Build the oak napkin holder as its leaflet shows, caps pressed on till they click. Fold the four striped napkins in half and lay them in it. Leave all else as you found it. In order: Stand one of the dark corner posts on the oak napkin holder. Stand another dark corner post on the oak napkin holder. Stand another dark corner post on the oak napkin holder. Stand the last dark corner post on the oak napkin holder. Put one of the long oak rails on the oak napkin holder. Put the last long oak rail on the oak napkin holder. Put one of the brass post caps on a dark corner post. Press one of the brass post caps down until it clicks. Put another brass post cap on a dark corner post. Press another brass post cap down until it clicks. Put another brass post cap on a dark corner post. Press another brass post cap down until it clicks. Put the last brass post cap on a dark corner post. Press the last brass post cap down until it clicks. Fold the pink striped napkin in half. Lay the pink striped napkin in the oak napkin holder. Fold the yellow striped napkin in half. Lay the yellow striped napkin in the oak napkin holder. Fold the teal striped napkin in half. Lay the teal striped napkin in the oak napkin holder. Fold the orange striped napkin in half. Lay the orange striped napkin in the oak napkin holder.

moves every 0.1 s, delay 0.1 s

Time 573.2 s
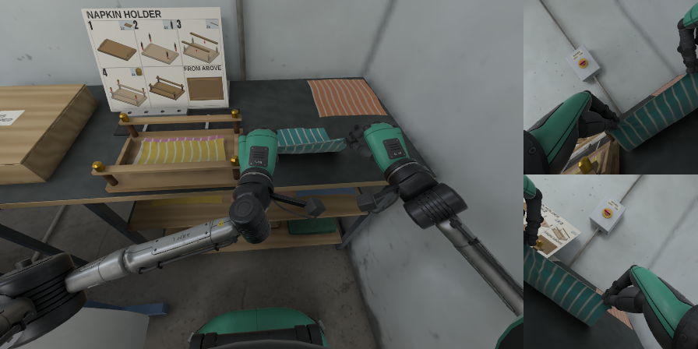C553 R554588341484567572486426566000t516544625i523548625m508550626r490543556l478542551e605584216 L504588338506566575495575434000t514454625i524448626m505446626r490457556l478458551e419589261 E496544

R500496503 L499496503
R499492506 L498492505
R498488509 L498488508
R498485512501501500500 L497485511
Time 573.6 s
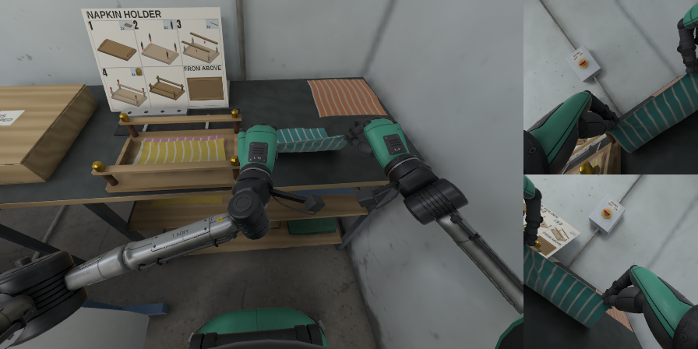C553 R554586343484567572486426565000t516544625i523548625m508550626r490543556l478542551e605584218 L504586340506566575495575434000t514455625i524448626m505446626r490457556l478458551e419588262 E496544

R497481514501502500500i497491496 L497481515501500500500
R496479516 L496479516
R496477517500502500500 L496477517
R497477517501502500500 L496477517e500488513
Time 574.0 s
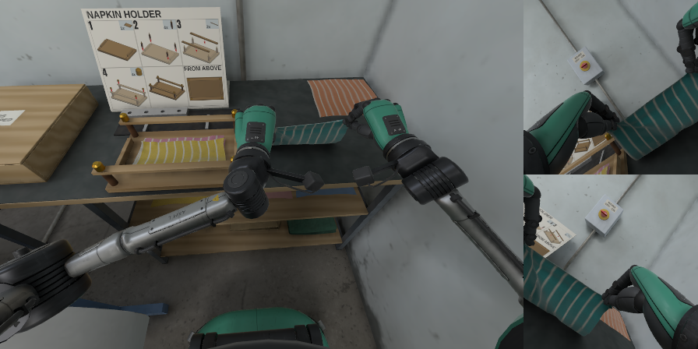C553 R553578349485566573487425565000t516544625i523548625m508550626r490543556l478542551e607584226 L502579346506566575496575434000t514455625i524448626m505446626r490457556l478458551e420586265 E496544

R497477516501502500500 L496477516501500500500e500488513
R496476515501502500500 L495476515e500489512
R496476514 L495476514500500500500e501490511
R496475514499501500500 L495475514499500500500e501489512
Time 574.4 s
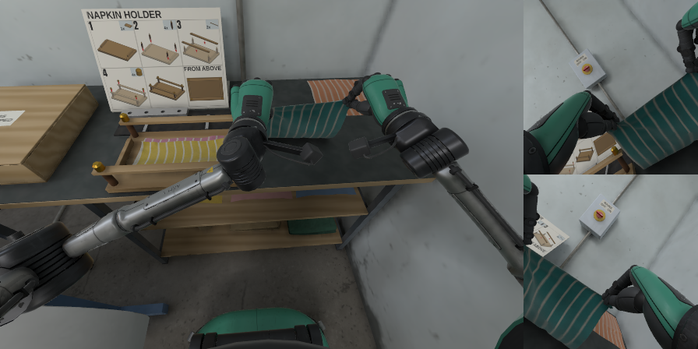C553 R551569356487566574489425565000t516544625i523548625m508550626r490543556l478542551e607583237 L501569353506565575496576435000t514455625i524448626m505446626r490457556l478458551e420582270 E496544

R496474513 L495475513e501488512
R495474512498500500500 L495475512499500500500
R495474512 L494474512498500500500
R495474512499501500500 L494474511
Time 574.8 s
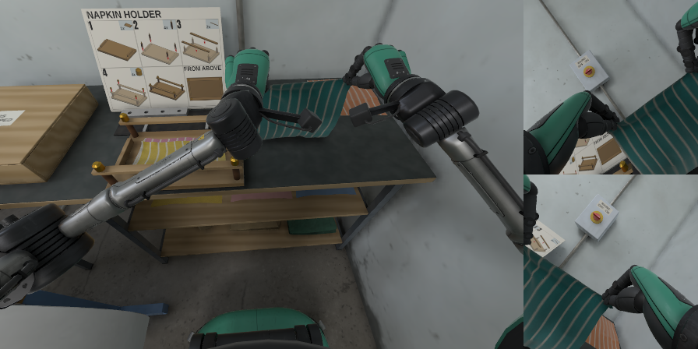C553 R549559362488567573489426567000t516544625i523548625m508550626r490543556l478542551e608579248 L499559358506567574496574433000t514455625i524448626m505446626r490457556l478458551e421577275 E496544

R495474512499501500500e497489526 L494474511499500501500
R495475511 L495476511499500501500
R496478509499500500500 L495478510499500500500
R497482507499500500500 L496483508499500500500
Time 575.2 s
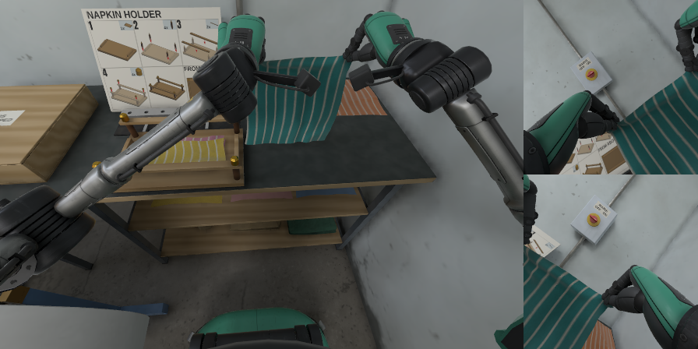C553 R547549366489568572489427568000t516544625i523548625m508550626r490543556l478542551e607575259 L497549363505569573495573432000t514455625i524448626m505446626r490457556l478458551e422572280 E496544

R498487506 L497487505
R499491504 L498492503
L499495501
R500498500500501500500
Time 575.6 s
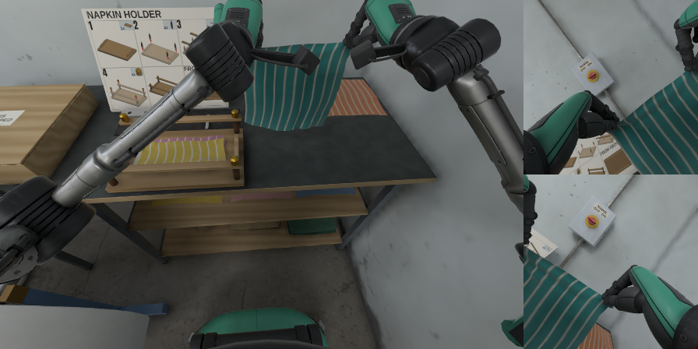C553 R547544369489569571489428568000t516544625i523548625m508550626r490543556l478542551e605573264 L496544365505569572495572431000t514455625i524448626m505446626r490457556l478458551e423569282 E496544

hold
R500499499500500500500
hold
hold
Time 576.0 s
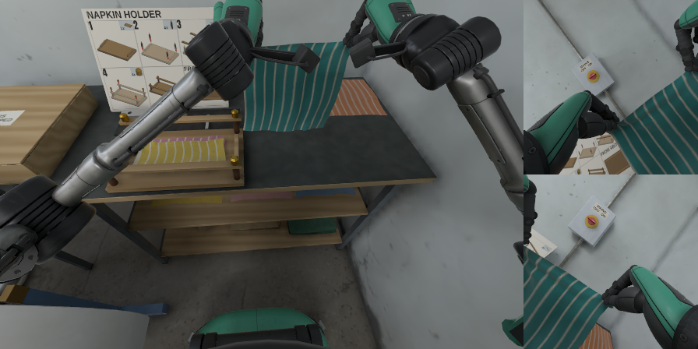C553 R546544369489569571489428568000t516544625i523548625m508550626r490543556l478542551e605573265 L496544365505569572495572431000t514455625i524448626m505446626r490457556l478458551e423569282 E496544

hold
hold
hold
hold
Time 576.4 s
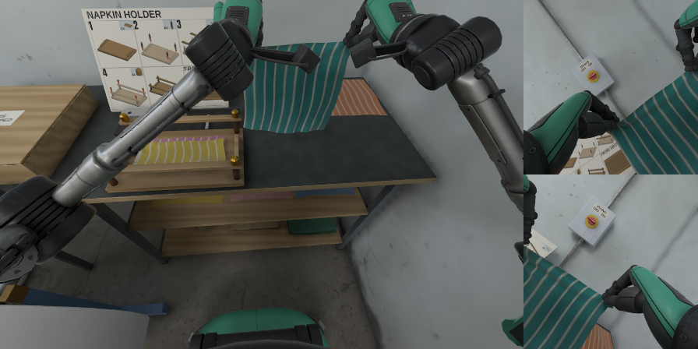C553 R546544368489569571489428568000t516544625i523548625m508550626r490543556l478542551e605573265 L496544365505569572495572431000t514455625i524448626m505446626r490457556l478458551e423569282 E496544

hold
hold
hold
hold
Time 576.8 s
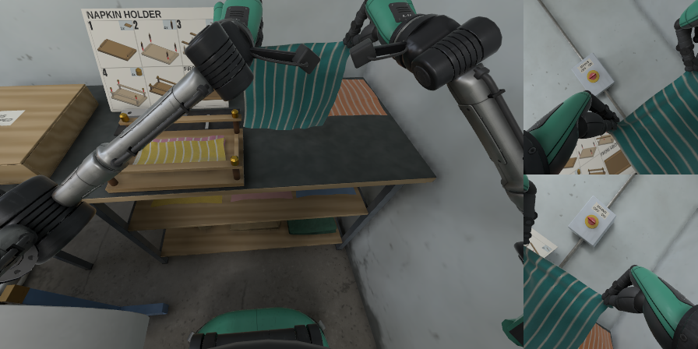C553 R547544368489569571489428568000t516544625i523549625m508550626r490543556l478542551e605573265 L496544365505569572495572431000t514455625i524448626m505446626r490457556l478458551e423569282 E496544

hold
hold
hold
hold
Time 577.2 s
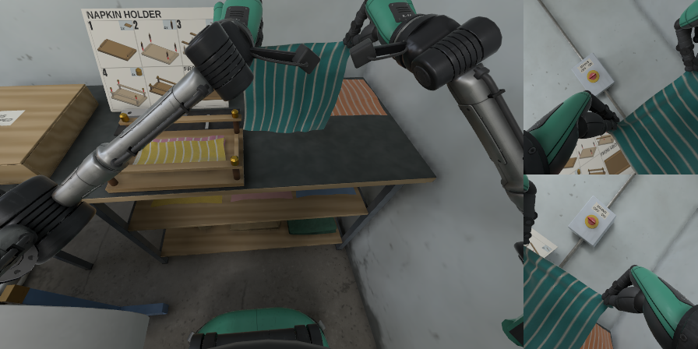C553 R547544368489569571489428568000t516544625i523549625m508550626r490543556l478542551e605573265 L496544365505569572495572431000t514455625i524448626m505446626r490457556l478458551e423569282 E496544

hold
hold
hold
hold
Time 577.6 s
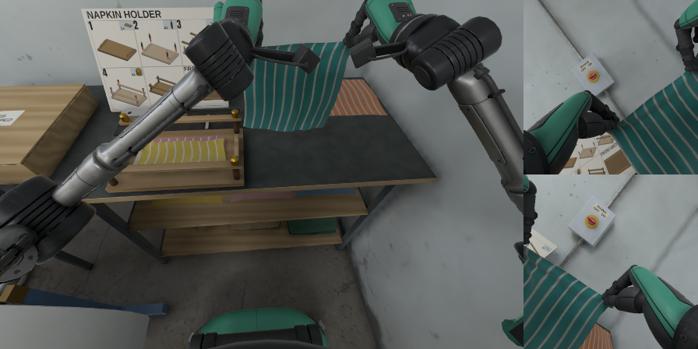C553 R547544368489569571489428568000t516544625i523549625m508550626r490543556l478542551e605573265 L496544365505569572495572431000t514455625i524448626m505446626r490457556l478458551e423569282 E496544

hold
hold
hold
hold
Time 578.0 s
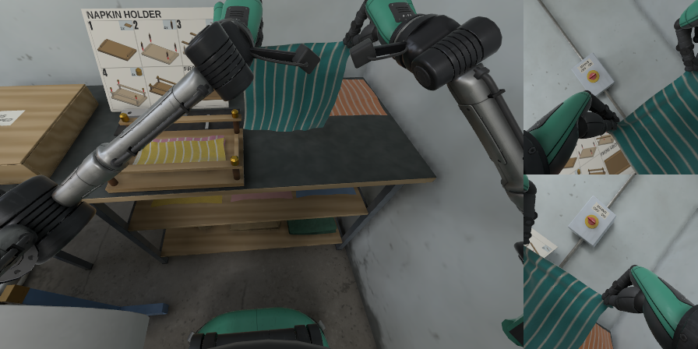C553 R547544368489569571489428568000t516544625i523549625m508550626r490543556l478542551e605573265 L496544365505569572495572431000t514455625i524448626m505446626r490457556l478458551e423569282 E496544

hold
hold
hold
hold
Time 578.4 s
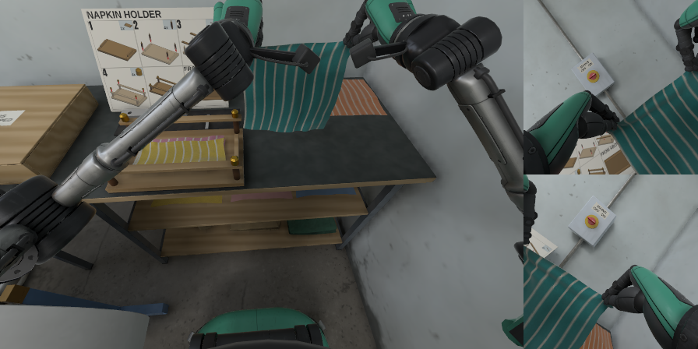C553 R547544368489569571489428568000t516544625i523549625m508550626r490543556l478542551e605573265 L496544365505569572495572431000t514455625i524448626m505446626r490457556l478458551e423569282 E496544

hold
hold
hold
hold
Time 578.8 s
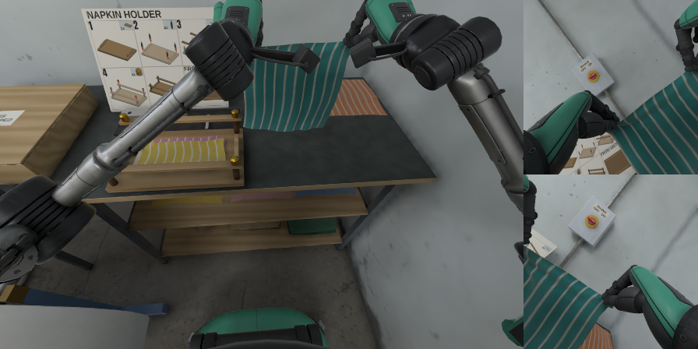C553 R547544368489569571489428568000t516544625i523549625m508550626r490543556l478542551e605573265 L496544365505569572495573431000t514455625i524448626m505446626r490457556l478458551e423569282 E496544

hold
hold
hold
hold
hold
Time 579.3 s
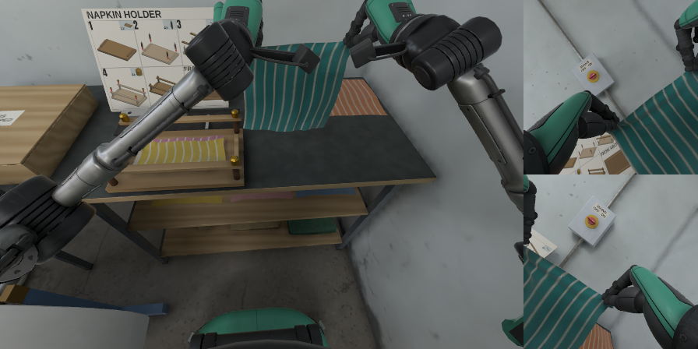C553 R547544368489569571489428568000t516544625i523549625m508550626r490543556l478542551e605573265 L496544365505569572495572431000t514455625i524448626m505446626r490457556l478458551e423569282 E496544

R498499499 L497500499499500500500
R494499498499500500500 L493500498
R490498496 L489499496499500500500e490498497
R487497495499499500500 L486499495499500500500e487498496
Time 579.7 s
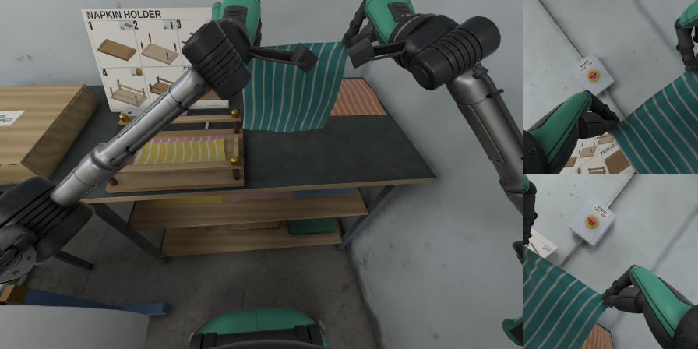C553 R545544368489570571489428569000t516544625i523549625m508550626r490543556l478542551e604573265 L495544365505569572495572431000t514455625i524448626m505446626r490457556l478458551e422569282 E496544

R484497494498499500500 L483499494498500500500e486498494
R481497493498499499500 L480500493498499500500e484500492
R478495491498499499500 L476499491498499500500
R475497490497499499500 L473500490497499501500
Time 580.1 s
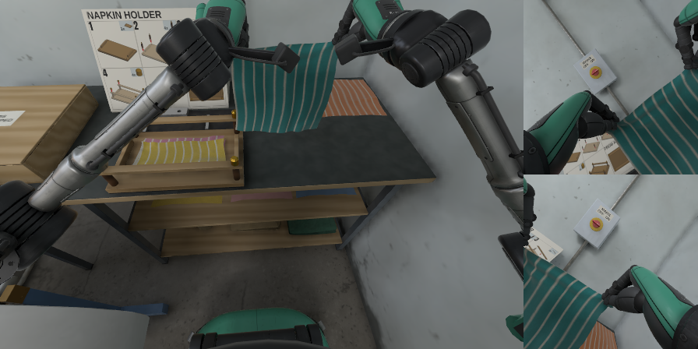C553 R539543366488571569488430570000t516544625i523549625m508550626r490543556l478542551e601573269 L488544362505571570496571429000t514454625i524448626m505446626r490457556l478458551e416569280 E496544

R473496491497499500500 L471500491497499501500
R472496492497499500500 L470500492497499500500
R470497493497499500500 L468499493497500500500
R468498494497500499500 L466499494497500500500e473493482
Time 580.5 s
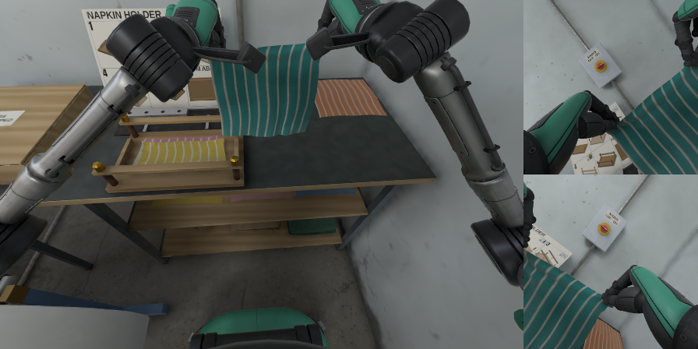C553 R528542362488574566487433573000t516544625i523549625m508550626r490543556l478542551e595574275 L477544359504573568496568427000t514454625i524448626m505446626r490457556l478458551e408569274 E496544

R466499495498500499500 L465500495497500500500e472492481
R466498496498500499500 L465500496497500500500e474492480
R466499497497500500500 L465500497497500501500e476492479
R466499498497500500500 L465499497498500501500e476490478
